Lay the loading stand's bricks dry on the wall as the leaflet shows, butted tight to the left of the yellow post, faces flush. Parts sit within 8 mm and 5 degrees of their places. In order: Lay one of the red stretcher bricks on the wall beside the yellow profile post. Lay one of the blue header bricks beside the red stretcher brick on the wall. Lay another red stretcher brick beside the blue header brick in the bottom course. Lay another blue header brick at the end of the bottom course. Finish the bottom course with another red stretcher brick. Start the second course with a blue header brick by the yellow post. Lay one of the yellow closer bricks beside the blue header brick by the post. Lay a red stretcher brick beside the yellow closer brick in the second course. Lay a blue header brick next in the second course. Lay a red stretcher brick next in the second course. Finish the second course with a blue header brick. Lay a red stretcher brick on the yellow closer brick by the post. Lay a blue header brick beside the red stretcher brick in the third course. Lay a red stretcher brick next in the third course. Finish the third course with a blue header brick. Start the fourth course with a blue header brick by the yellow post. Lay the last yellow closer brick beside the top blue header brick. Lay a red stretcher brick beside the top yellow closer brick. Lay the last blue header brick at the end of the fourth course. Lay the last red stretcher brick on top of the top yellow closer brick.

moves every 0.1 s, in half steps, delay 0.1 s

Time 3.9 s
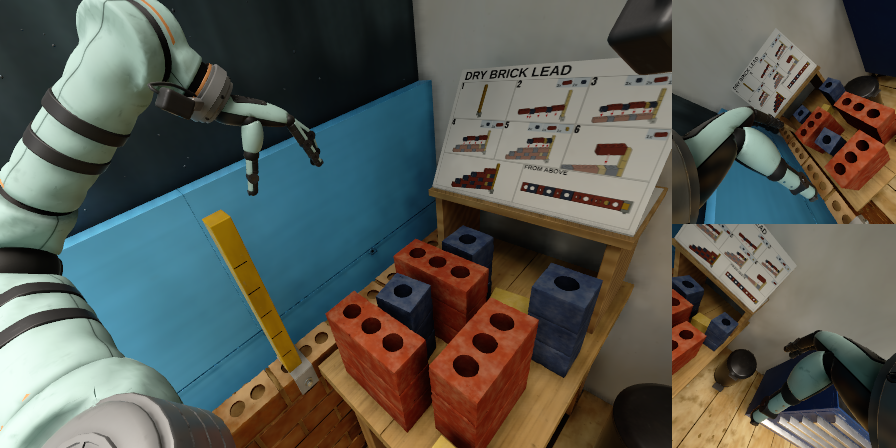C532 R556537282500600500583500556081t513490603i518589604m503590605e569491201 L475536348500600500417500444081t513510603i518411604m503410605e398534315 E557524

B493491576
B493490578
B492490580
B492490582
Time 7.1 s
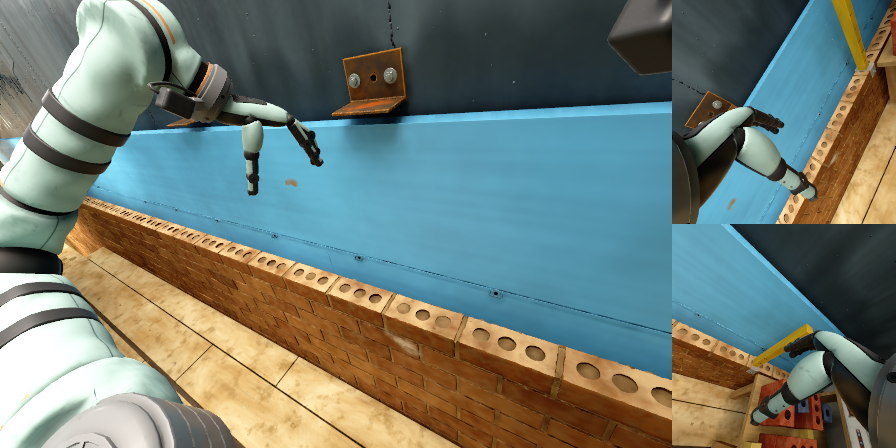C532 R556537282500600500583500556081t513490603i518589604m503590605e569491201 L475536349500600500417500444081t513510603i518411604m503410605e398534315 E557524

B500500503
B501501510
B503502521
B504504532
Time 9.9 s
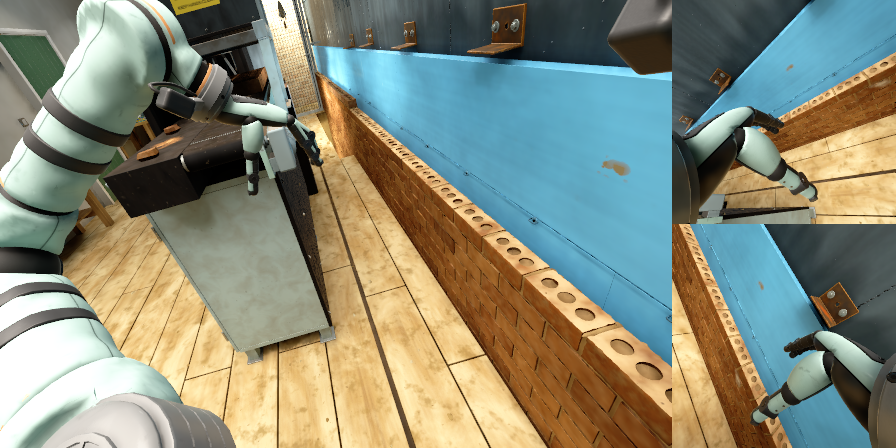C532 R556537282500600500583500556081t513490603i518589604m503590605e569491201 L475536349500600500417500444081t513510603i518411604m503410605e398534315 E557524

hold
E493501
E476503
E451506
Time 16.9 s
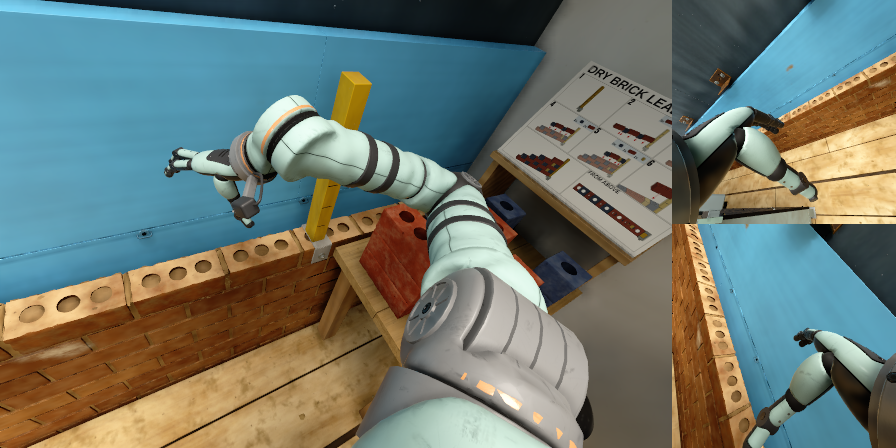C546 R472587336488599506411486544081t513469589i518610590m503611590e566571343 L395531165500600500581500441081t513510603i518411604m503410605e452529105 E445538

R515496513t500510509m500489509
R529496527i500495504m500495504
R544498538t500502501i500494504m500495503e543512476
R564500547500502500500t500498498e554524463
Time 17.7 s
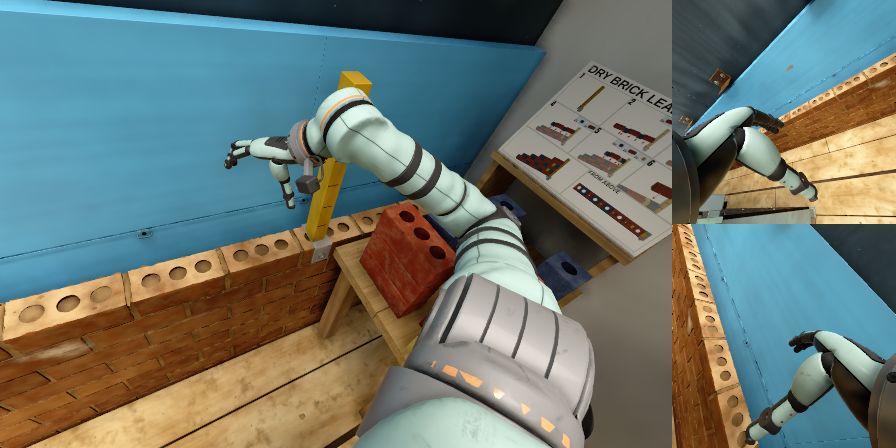C546 R490587351487599506413486547081t513477596i518600598m503600599e584578331 L395531165500600500581500441081t513510603i518411604m503410605e452529105 E445538

R605508521500514498500t500501501i500500501m500500501e553530429
R607510511500514498500i500502499m500501499e548528425
R606508505500516498500m500501499e544524422
R606510499502516498500i500501499e540522418
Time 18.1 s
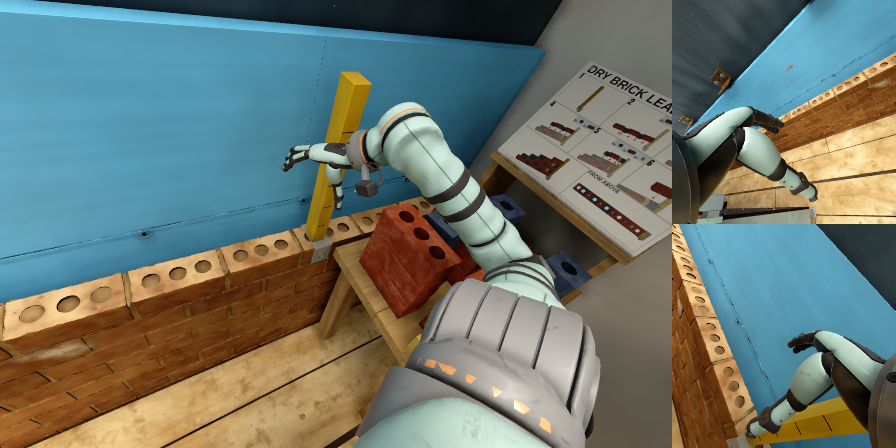C546 R512590358487599507417486554081t513480598i518599599m503599600e596585316 L394531165500600500581500441081t513510603i518411604m503410605e452529105 E445538

R606512493500516498500e534520416
R604512489500516498500e528518416
R603512487500518498500e522516415
R605516483500518498500e516514413
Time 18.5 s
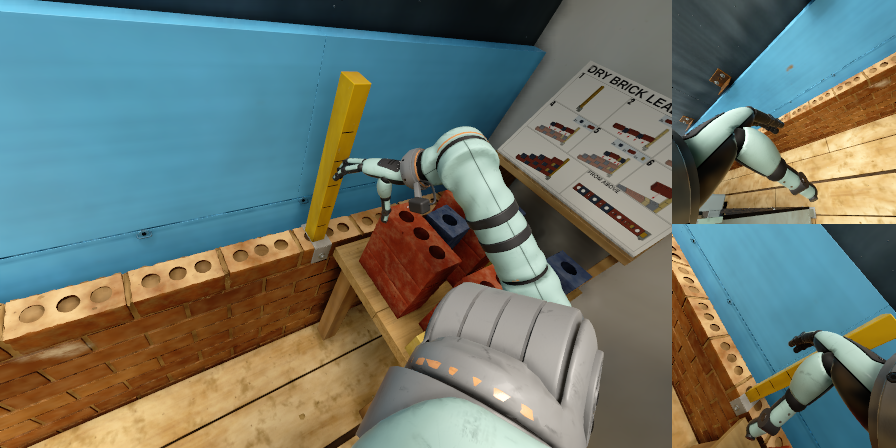C546 R536592358488599509424485564081t513479598i518599598m503600599e604590297 L394531165500600500581500441081t513510603i518411604m503410605e452529105 E445538

R603516479500516498500e510512417
R603516477498516498500e504510424
R603518475498516498500e498510426
R601520471500516498500
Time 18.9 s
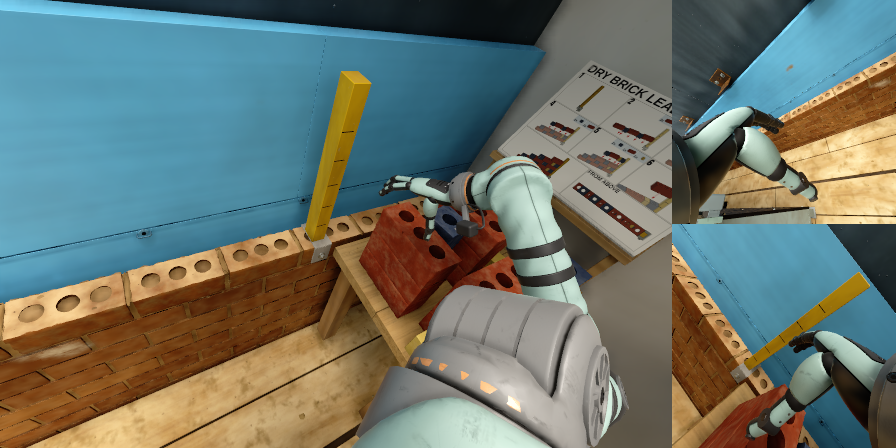C546 R559596355490599511433486573081t513479598i518599598m503600599e607593279 L394531165500600500581500441081t513510603i518411604m503410605e451529105 E445538

R601520471500516498500
R601520469498516500500e491504442
R598520467498514500500e488506451
R598518467500512498500e490502456
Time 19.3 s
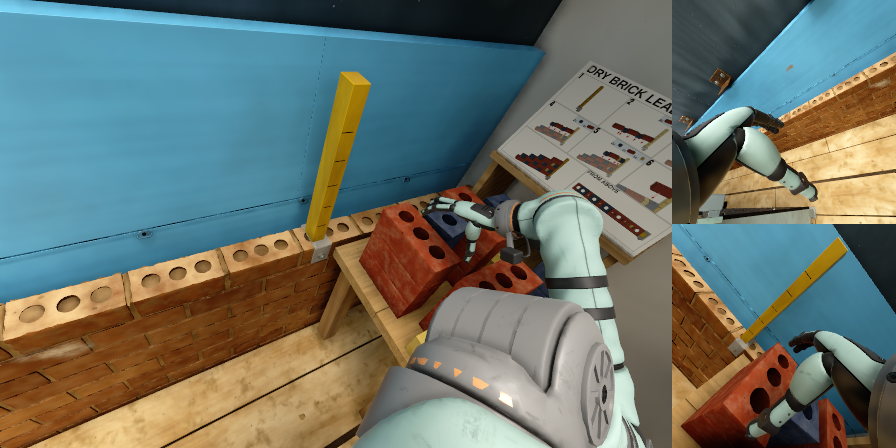C546 R584601349492599512444486581081t513479598i518599598m503600599e606595262 L394531165500600500581500441081t513510603i518411604m503410605e451529105 E445538

R598518467500512498500e494496464
R598518467498512500500e497496472
R597516469498510500500e499494482
R585516474
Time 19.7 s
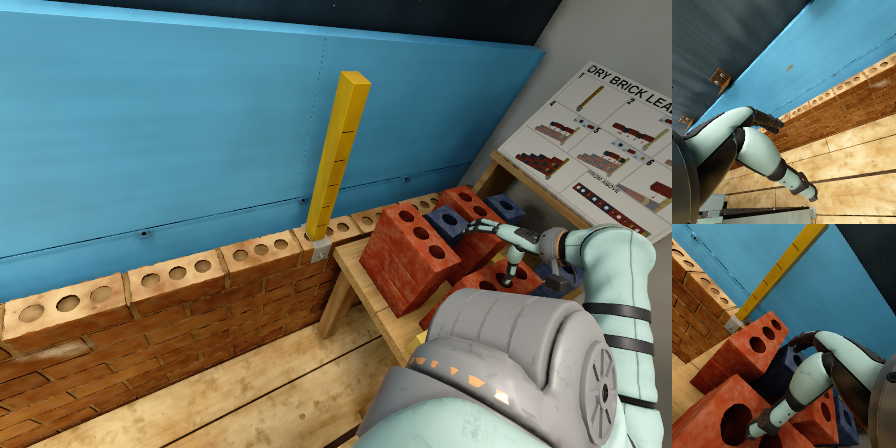C546 R603604344493599512450486585081t513479598i518599598m503600599e605594256 L394531165500600500581500441081t513510603i518411604m503410605e451529105 E445538

R569516479500502498500
R547514486
R526512493
R512508495
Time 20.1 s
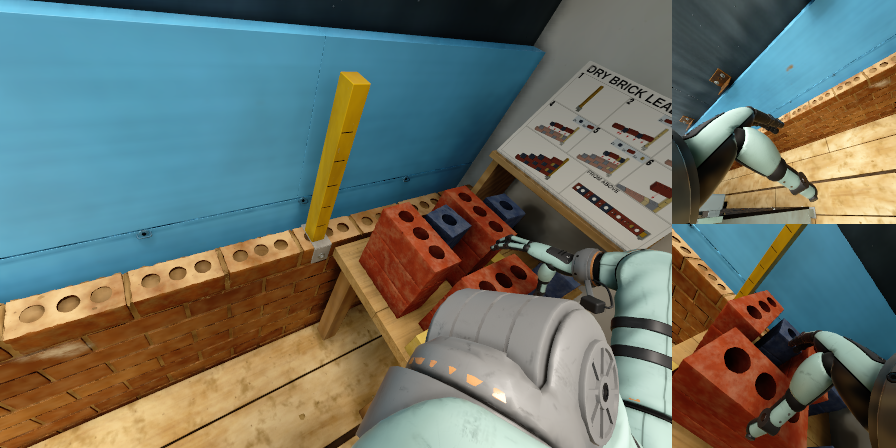C546 R619608340493599513452486586081t513479598i518599598m503600599e605593255 L394531166500600500581500441081t513510603i518411604m503410605e451529105 E445538

hold
hold
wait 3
R500496502
hold
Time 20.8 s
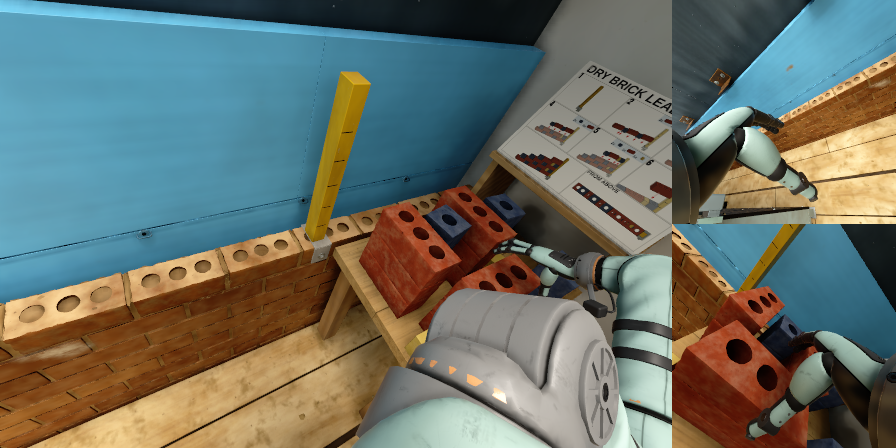C546 R620610339494599512452486587081t513479598i518599598m503600599e605593255 L394531165500600500581500441081t513510603i518411604m503410605e451529105 E445538

hold
R500506502
R500518504
R500530504
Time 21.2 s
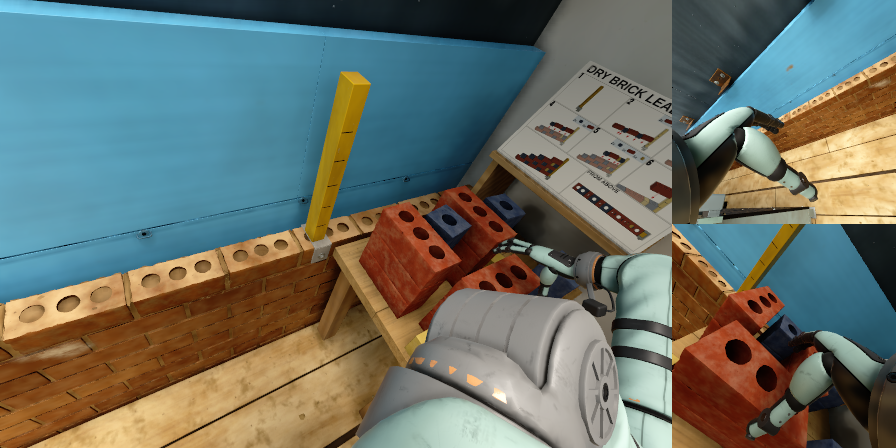C546 R620610340494599512452486587081t513479598i518599598m503600599e605593255 L394531166500600500581500441081t513510603i518411604m503410605e451529105 E445538

R498540504500498500500e483526513
R498544502e481528513
R500540502e482524509
R500528500
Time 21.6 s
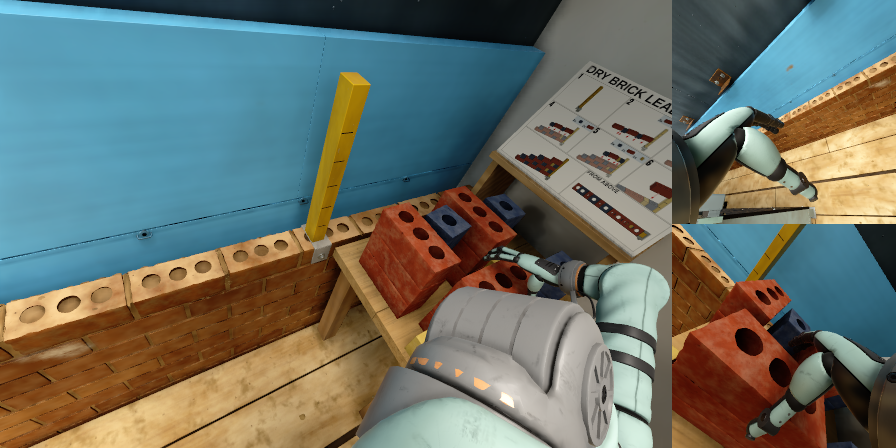C546 R620619341493599512451486586081t513479598i518599598m503600599e601599257 L394532166500600500581500441081t513510603i518411604m503410605e451529105 E445538

R500516500
R500508500
hold
hold
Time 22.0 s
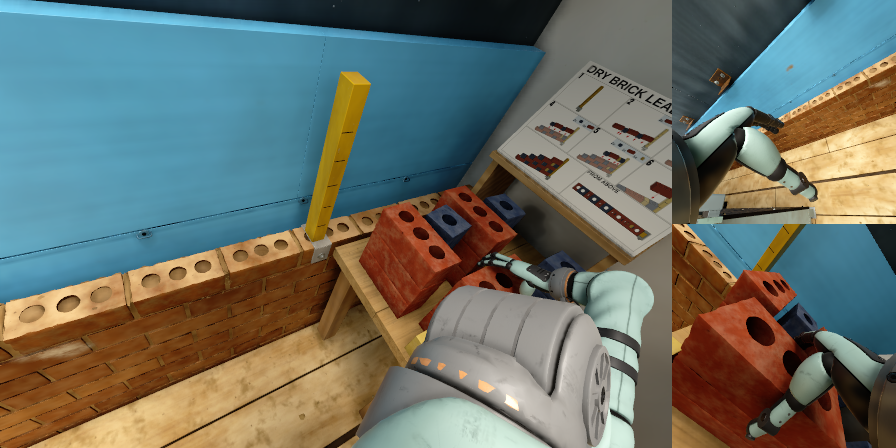C546 R620623341493599512451486586081t513479598i518600598m503600599e600601257 L394531166500600500581500441081t513510603i518411604m503410605e451529105 E445538

Rt500503501m500498502
Rt500505503m500496503
Rm500495503
Rt500502501m500494503
Rt500497498m500495503
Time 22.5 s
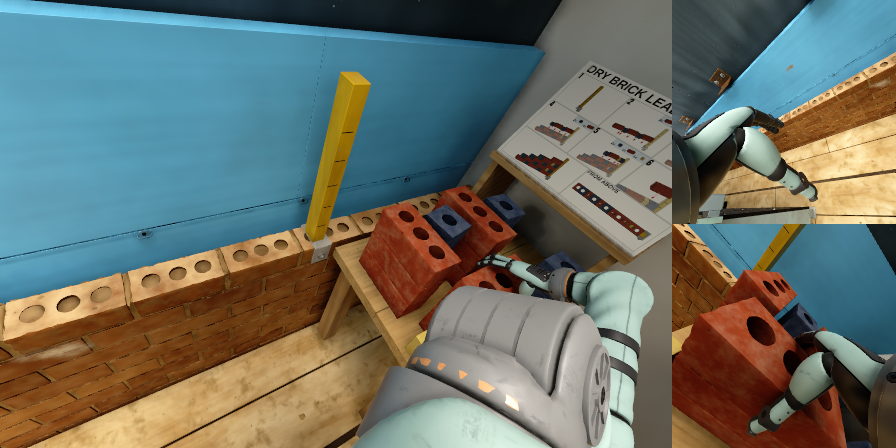C546 R620624341494599512451486586081t513482600i518600598m503596602e600601257 L394531166500600500581500441081t513510603i518411604m503410605e451529105 E445538

Rm500495503
Rm500495501
Rm500494500
Rt500501500m500499500
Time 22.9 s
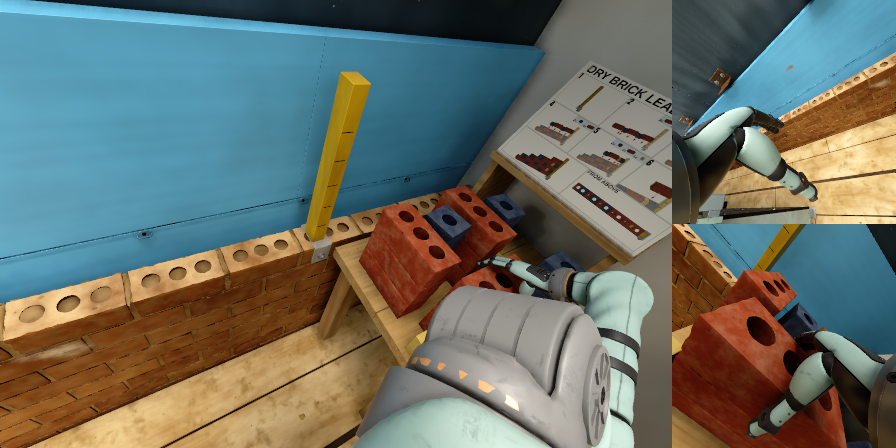C546 R620624341494599512451486586081t513480598i518600598m503589605e600601257 L394531166500600500581500441081t513510603i518411604m503410605e451529105 E445538

Rt500513505i500491504m500495501
Rt501528507i500482506m500490502
Rt502537506i499476506m500485501
Ri499478505m500484501
R502500498498500500500t502528502i499477505m500481500
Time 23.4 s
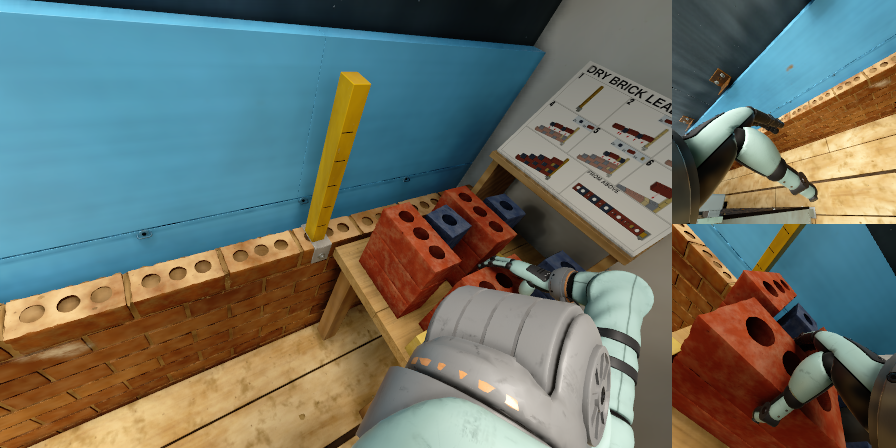C546 R620623341493599513451486586081t512493602i518594600m503588605e600601257 L394531166500600500581500441081t513510603i518411604m503410605e451529105 E445538

R502502498m500480500
hold
R500504498
R502500498
R502496498
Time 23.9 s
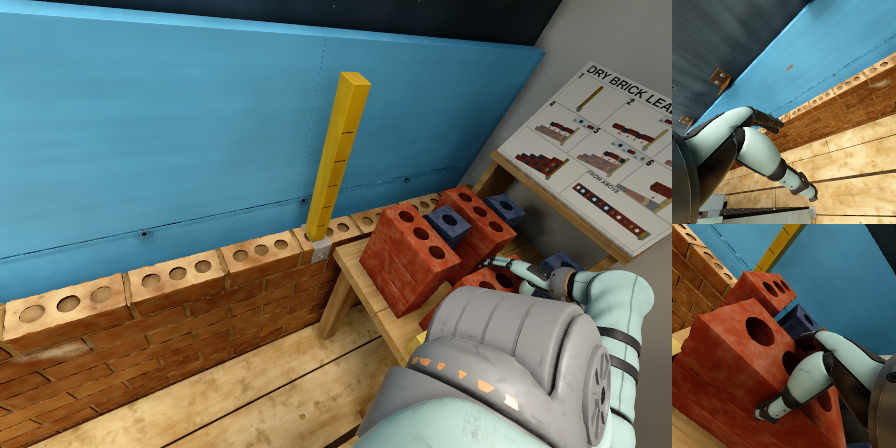C546 R620623341493599512451486586081t512494603i517592600m503587605e600601258 L394531166500600500581500441081t513510603i518411604m503410605e451529105 E445538

R502490498
R502484498
R502476498
R502470498
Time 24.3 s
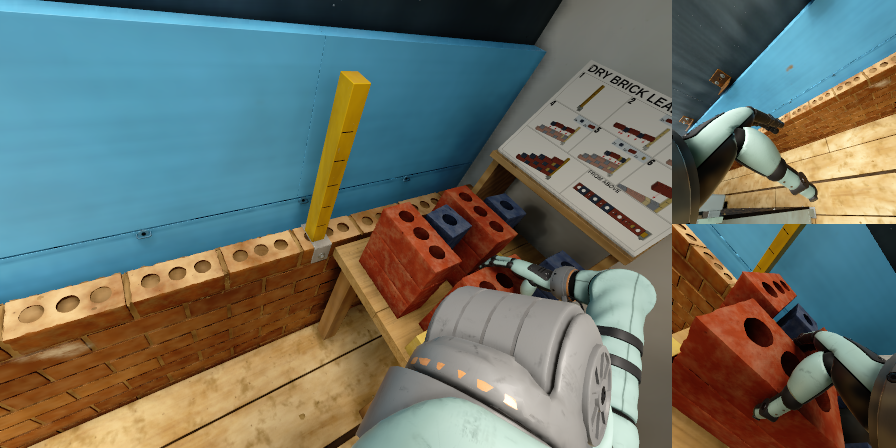C546 R620623340493599511451486586081t513494603i518591601m503587606e600600257 L394531165500600500581500441081t513510603i518411604m503410605e451529105 E445538

R500466498
R500470496
R498474498t500531500m500486500
R498480498
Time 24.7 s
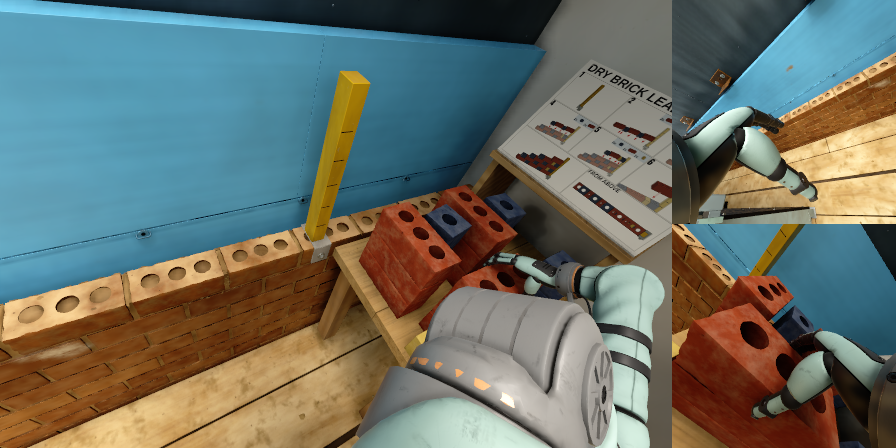C546 R620620340493599511451487586081t514494604i517588602m503587606e601598256 L394531165500600500581500441081t513510603i518411604m503410605e451529105 E445538

hold
hold
R500478496
R498472494
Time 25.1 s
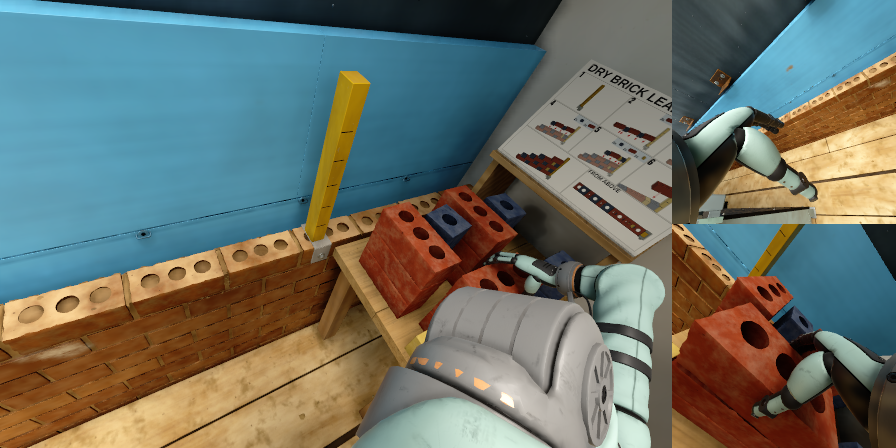C546 R620619340493599511451487586081t515495604i517589602m503587606e601598256 L394531165500600500581500441081t513510603i518411604m503410605e451529105 E445538

R496462492
R492452490e512482491
R483440487e511480485
R473418481e513474477
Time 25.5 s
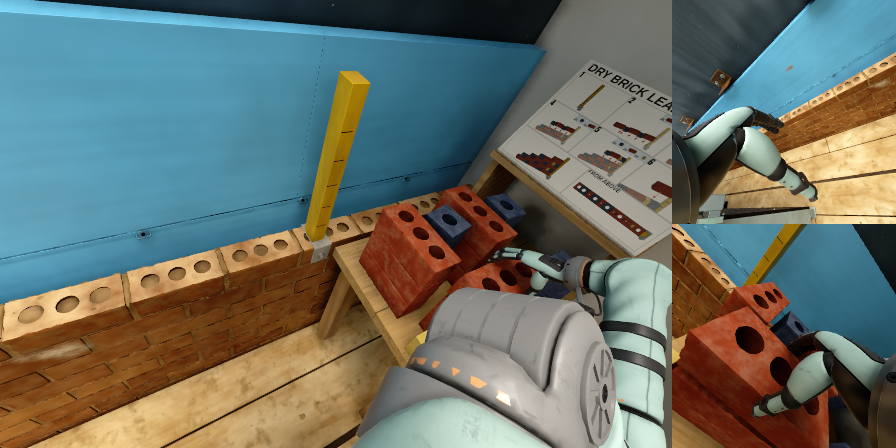C546 R618613339493599511451487586080t514495604i517588603m503587606e603596255 L394531165500600500581500441081t513510603i518411604m503410605e451529105 E445538

R457412478e513470471
R439416481500498502500e512468469
R421426492500496504500e515468479
R410434505500494506500e524456493
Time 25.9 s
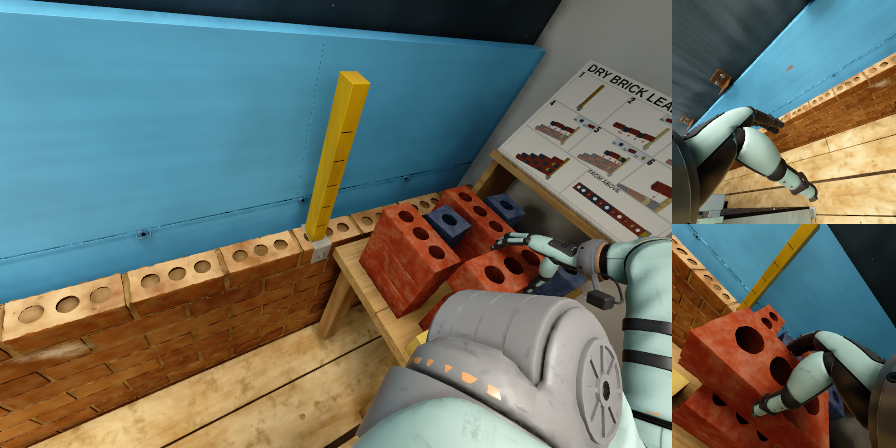C546 R608598335494599511451487586080t515495604i517588603m503587606e605590250 L394531165500600500581500441081t513510603i518411604m503410605e451529105 E445538

R403446519498494508500e527462511
R401456531498494508500e526476533
R402468539498492506500e523490553
R402476543498492508500e521492565
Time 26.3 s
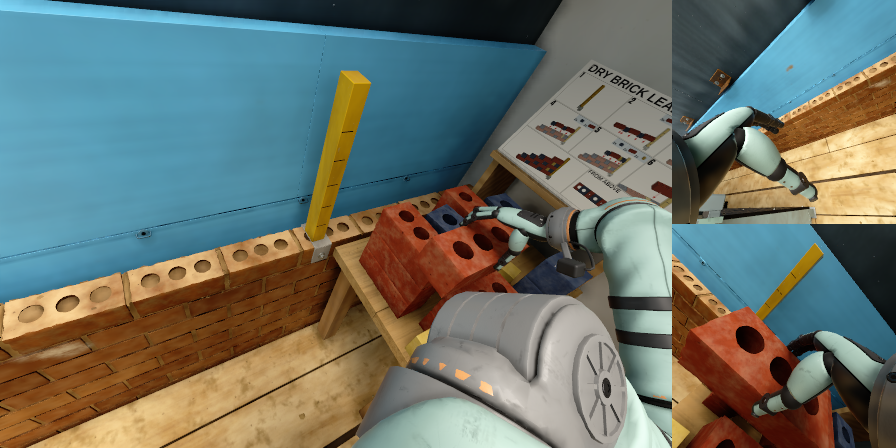C546 R586590340489599509447487584080t515495604i517588603m503588606e610584252 L394531165500600500581500441081t513510603i518411604m503410605e451529105 E445538

R402480545500494508500e516496575
R404484545500494506500e512498581
R402488545500494506500e506500586
R402492543e495512590
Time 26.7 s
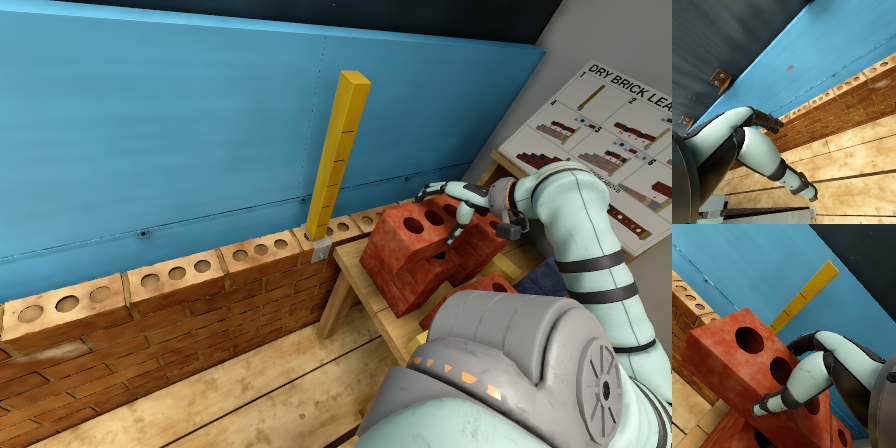C546 R564589349485599506444487582080t515495604i517588603m503588606e613584268 L394531165500600500581500441081t513510603i518411604m503410605e451529105 E445538

R402496541502498504500e487514591
R402504539e482512587
R402512533
R401518525504502500500
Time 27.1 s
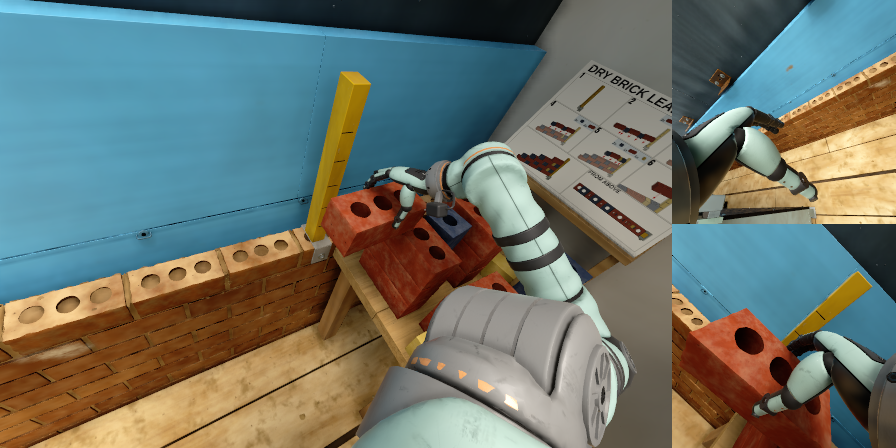C546 R541594357484599505443487581080t514495604i517588603m502588606e609587288 L394531165500600500581500441081t513510603i518411604m503410605e451529104 E445538

R403526515506504498500e461528568
R406534507506506498500
R410544503506506498500
R416550500506506498500
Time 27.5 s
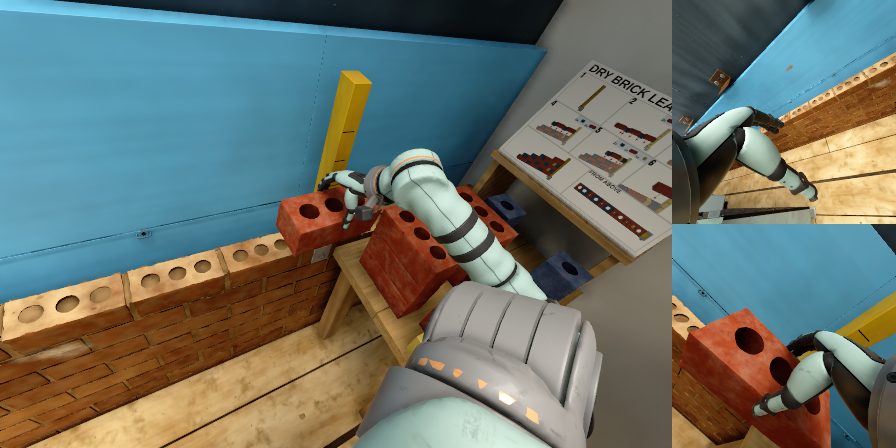C546 R521604360486599507445486583080t514495604i517588603m503588606e600592302 L394531165500600500581500441081t513510603i518411604m503410605e452529104 E445538

R424558500506506498500e435558521
R430564506504504498500
R437568517504502498500
R445568531504502498500
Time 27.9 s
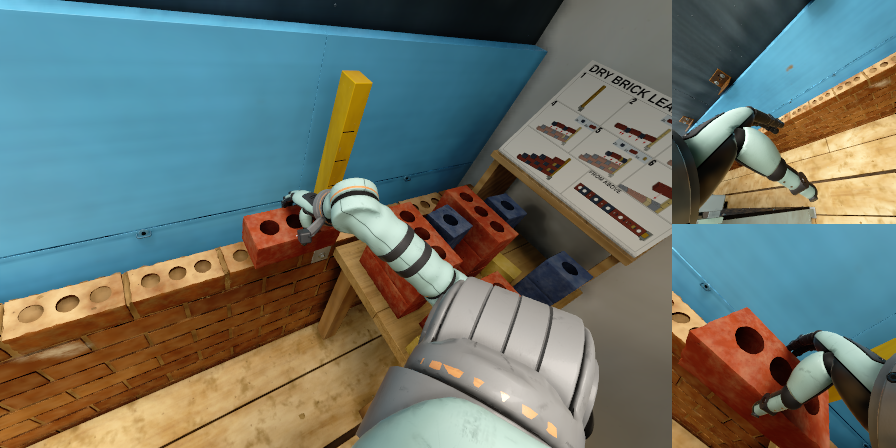C546 R503624362490599510448486584080t515495604i517588603m503588606e584606306 L395531165500600500581500441081t513510603i518411604m503410605e452529104 E445538

R458564546
R469558556
R481550555
R490538549
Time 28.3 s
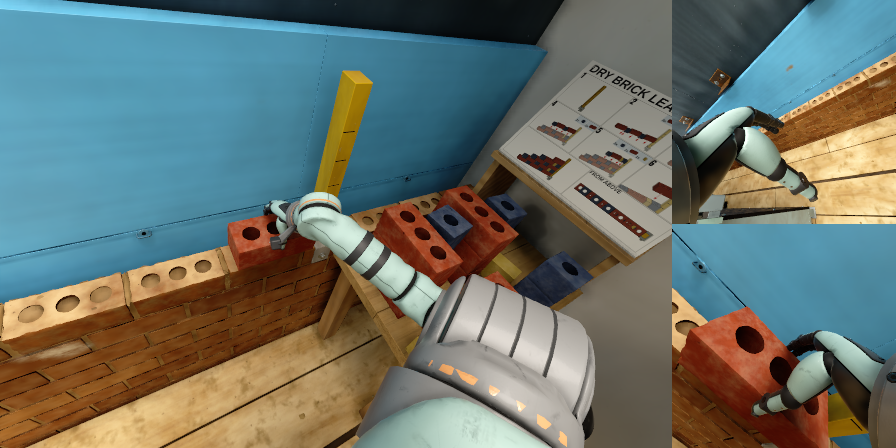C546 R495639371490599510449486585080t515495604i517588603m503588606e576610308 L395531165500600500581500441081t513510603i518411604m503410605e452529104 E445538

R498524536
R501514524
R503504514504500500500
R502496506
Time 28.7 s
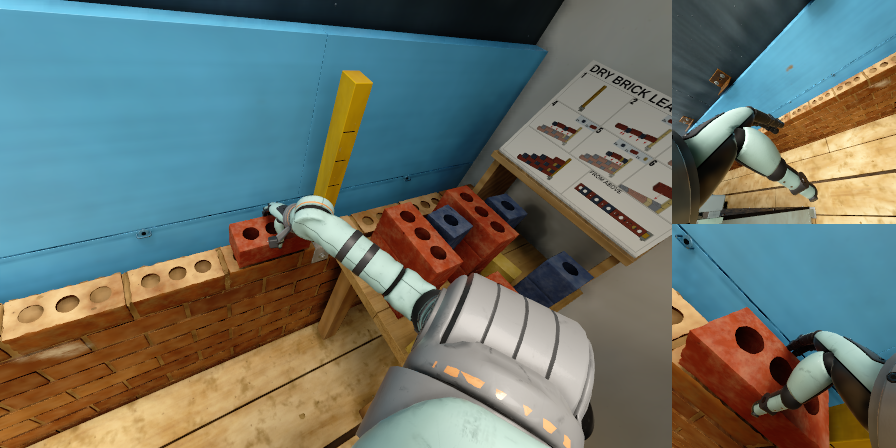C546 R495648379490599510449486585080t515495604i517588603m503588606e572610311 L395531165500600500581500441081t513510603i518411604m503410605e452529104 E445538

hold
hold
R500482498
hold
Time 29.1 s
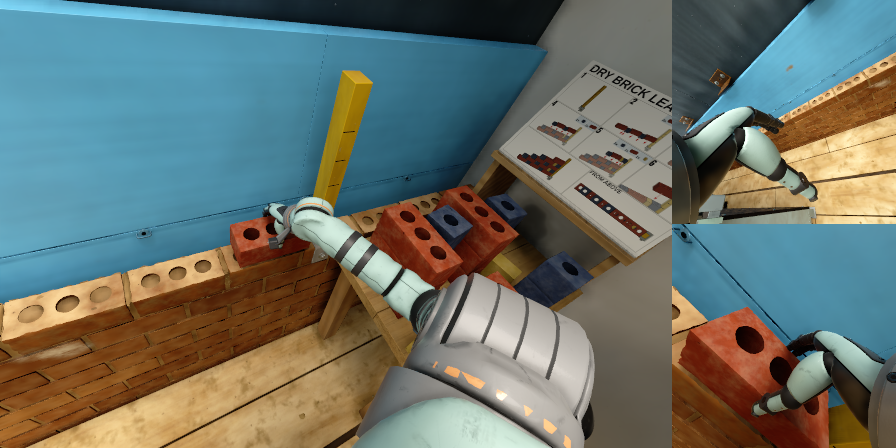C546 R495649380490599511449485585080t515495604i517588603m503588606e571610311 L395531165500600500581500441081t513510603i518411604m503410605e452529104 E445538

R502484498
R510488505494500500500
R519494513488500501500
R517494511490500501500
R510492503
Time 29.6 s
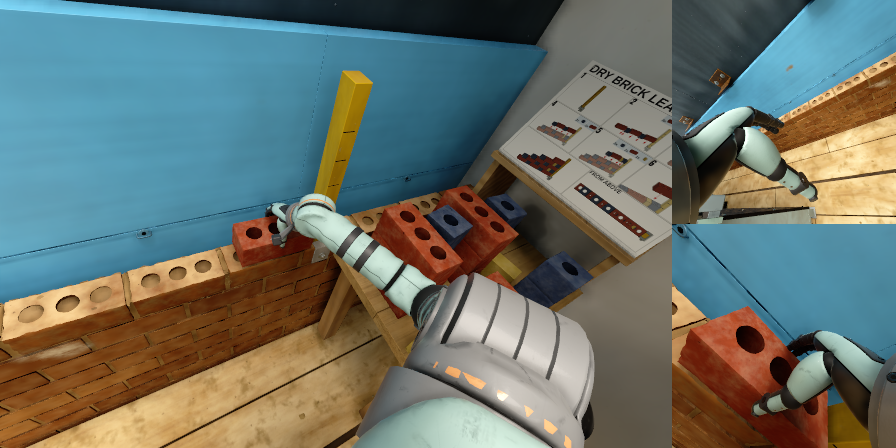C546 R497651381491599506449490585080t515495604i517588603m503588606e571609313 L395531165500600500581500441081t513510603i518411604m503410605e452529104 E445538

R504490498
R502500498t500523501i500487502m501488500
Rt500507501i500495501m500496500
Rt500499500i500501500m500501500
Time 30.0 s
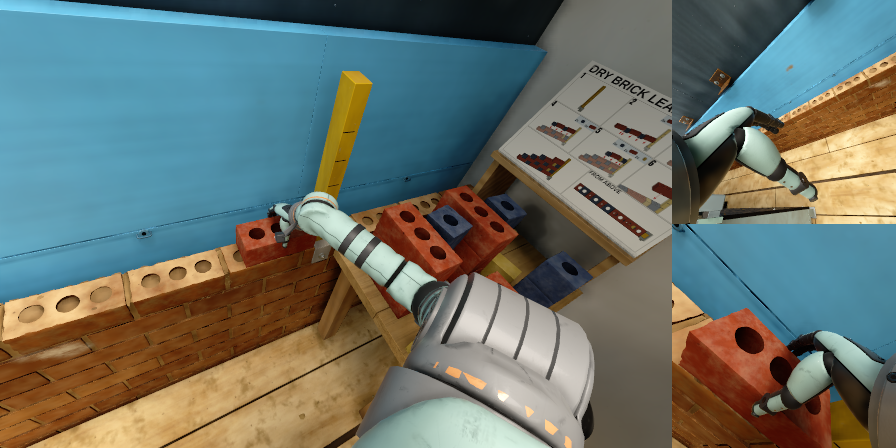C546 R497652383491599505449491585081t515495604i517589602m503588606e571608314 L395531165500600500581500441081t513510603i518411604m503410605e452529104 E445538

R500498498t500498500i500501500m500501500
Rt500498500i500501499m500501499
Rt500499500i500502499m500502499
Rt500496499i500505497m500504498
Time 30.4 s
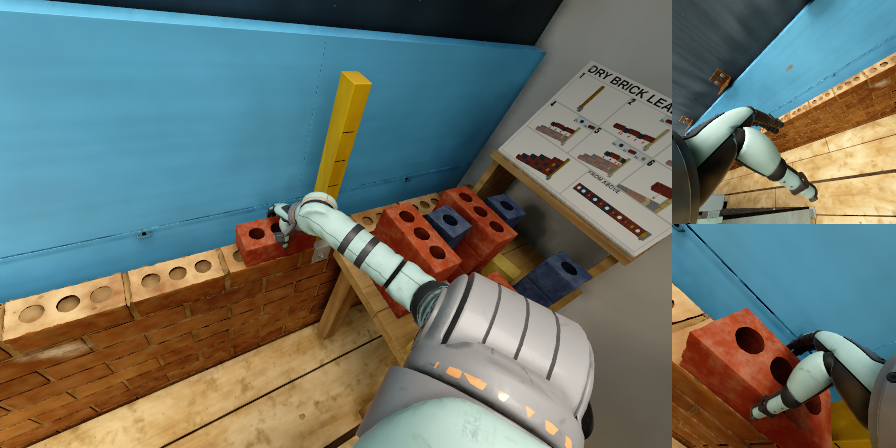C546 R497652383491599505449491585081t515492604i517591601m503590605e571608315 L395531165500600500581500441081t513510603i518411604m503410605e452529105 E445538

Rt499492497i500508496m500504498
Rt498494497i501507496
Ri501504499m501501500
Ri500500501m501500500
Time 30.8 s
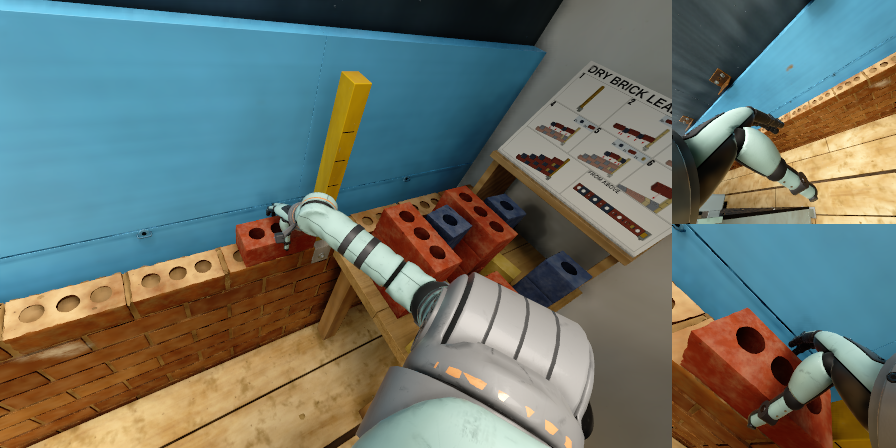C546 R497652383491599505449491585081t514486601i517599597m502594603e571608315 L395531165500600500581500441081t513510603i518411604m503410605e452529105 E445538

Ri500498502
Rt501499500i500496502
Rt500499500i500496502
Ri500496503
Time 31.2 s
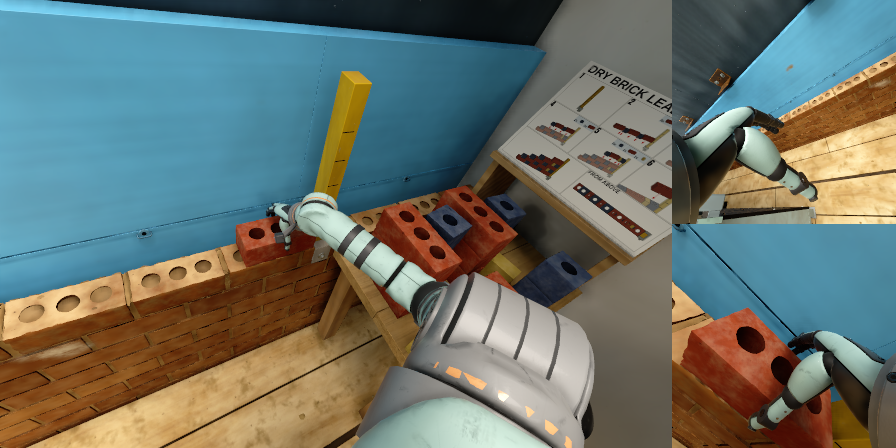C546 R497652383491599505449491585081t513485601i518597599m503594603e571608315 L395531165500600500581500441081t513510603i518411604m503410605e452529105 E445538

Rt499500500
Ri500498501
hold
R502496498
hold
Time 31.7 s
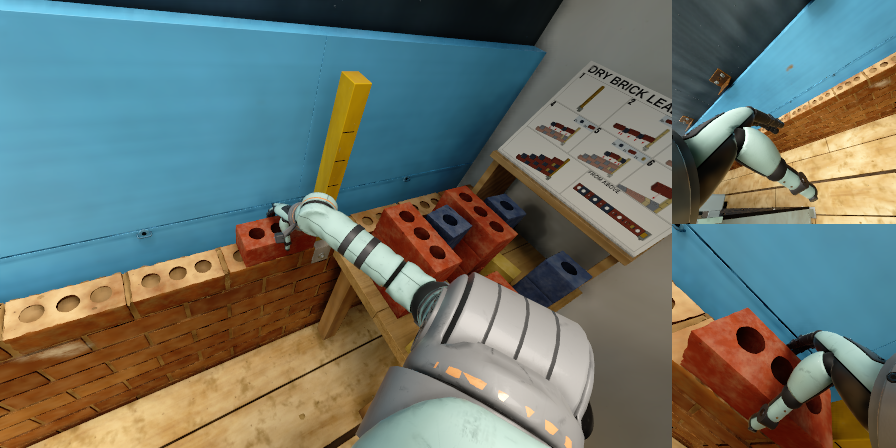C546 R497652383491599505449491585081t512484601i518593602m503594603e571608314 L395531165500600500581500441081t513510603i518411604m503410605e452529105 E445538

hold
hold
R502486498t500495497i500506496m500506496
R504474496i500506497
R509456490
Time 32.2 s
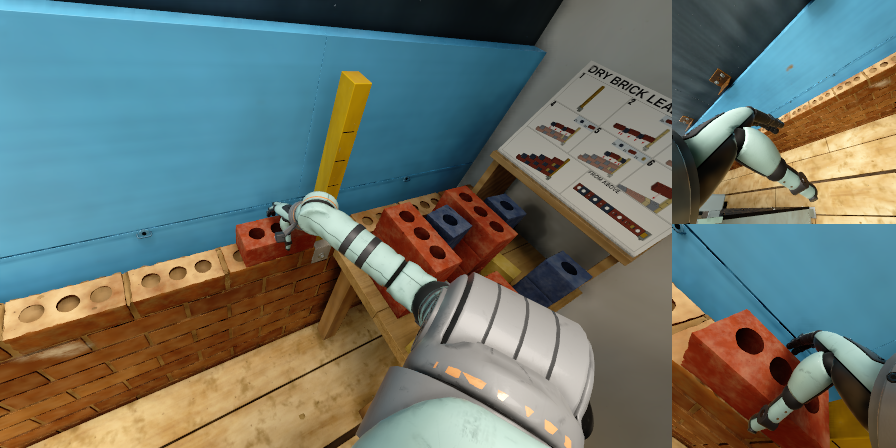C546 R497650382491599505449491585081t512482600i518596600m503597601e572608314 L395531165500600500581500441081t513510603i518411604m503410605e452529105 E445538

R517442479
R532434462500504502500
R547430448502510502500
R561434443502516502500
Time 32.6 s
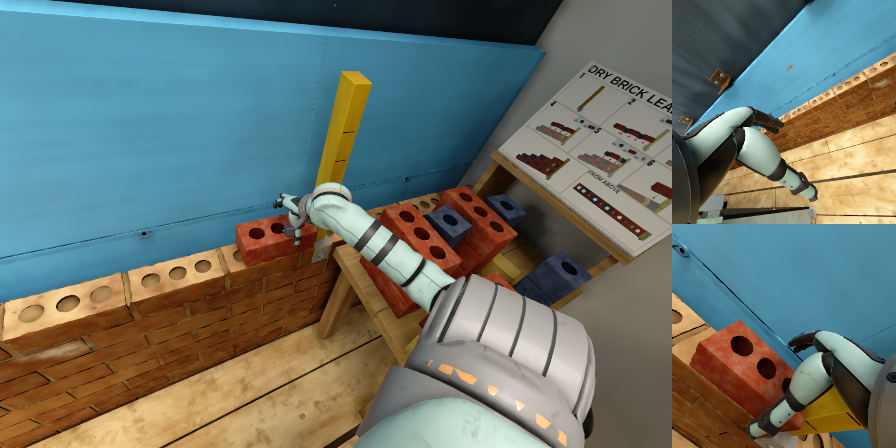C546 R503638376490599506451490587081t512480598i518600598m503600599e578605313 L395531165500600500581500441081t513510603i518411604m503410605e452529105 E445538

R571438446500520504500
R578440460500522506500
R585442474502526506500
R591444485502528504500
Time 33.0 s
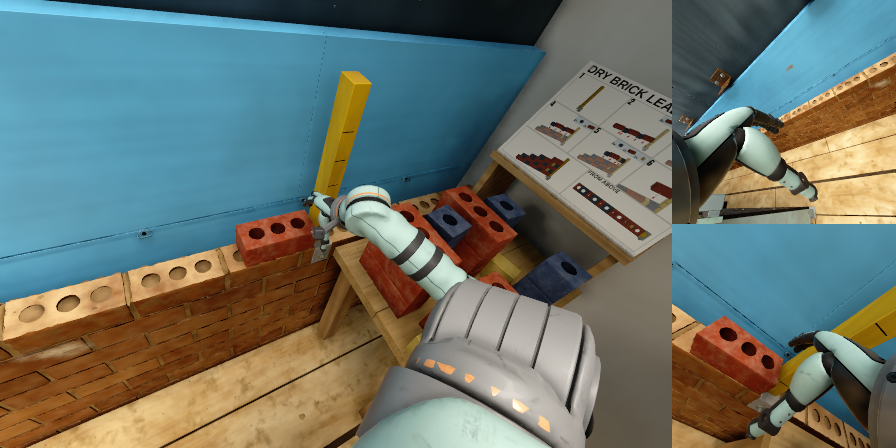C546 R519624367487599509465487593081t512480598i518600598m503600599e592602303 L394531165500600500581500441081t513510603i518411604m503410605e452529105 E445538

R596448497502528504500
R598452505502530506500
R598456507502532506500
R602462505502534506500
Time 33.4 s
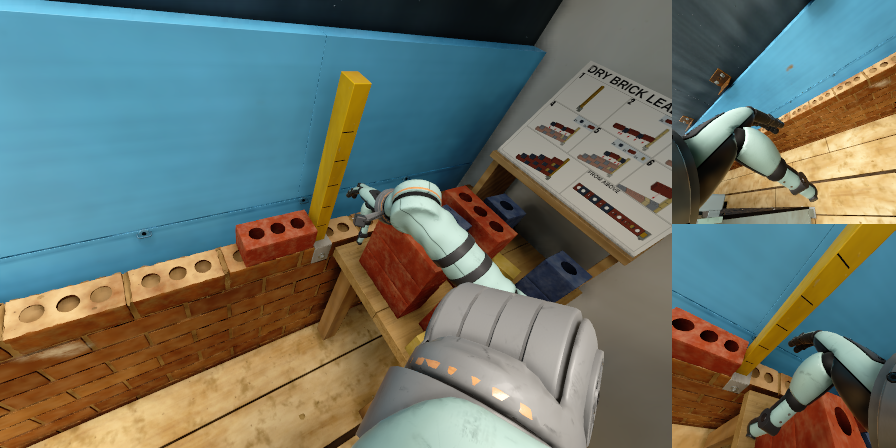C546 R542612368485598514490484598081t512480598i518600598m503600599e603595291 L394531165500600500581500441081t513510603i518411604m503410605e452529105 E445538

R604466503504534506500
R606470501504534506500
R606474497504536506500
R608478493504536506500
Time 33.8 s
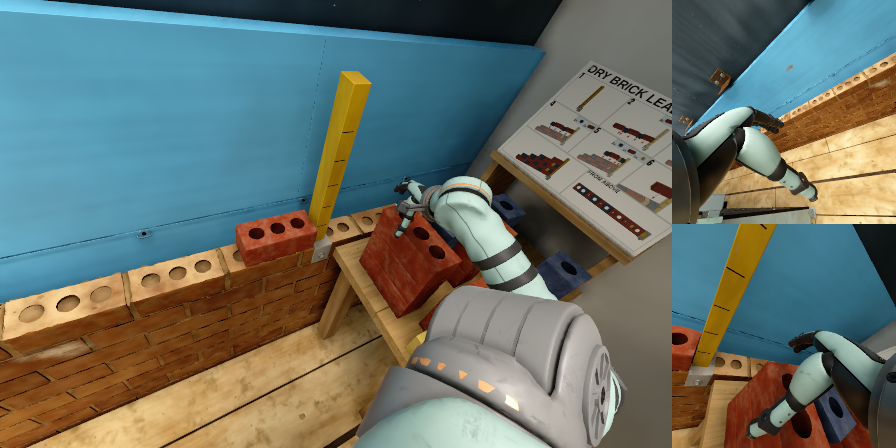C546 R565606370484597521517482597081t512480598i518600598m503600599e608592280 L394531165500600500581500441081t513510603i518411604m503410605e452529105 E445538

R608480491502536506500
R608484489502536506500
R607486487504536506500e498502462
R607490485504534506500
